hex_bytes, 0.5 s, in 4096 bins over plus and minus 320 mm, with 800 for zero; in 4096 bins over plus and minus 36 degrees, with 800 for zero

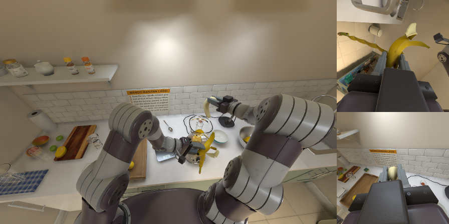R 248 387 521, -50 22 84, 86 1 51, 26. L 167 550 297, 94 35 3, 34 -93 15, 36. Base. Head -6 43. Camera 1870, 0 68 73, 100 0 0

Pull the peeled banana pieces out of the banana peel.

8037FC7FD81680C806C0E79281F8CEA728D377AB82800800800800800
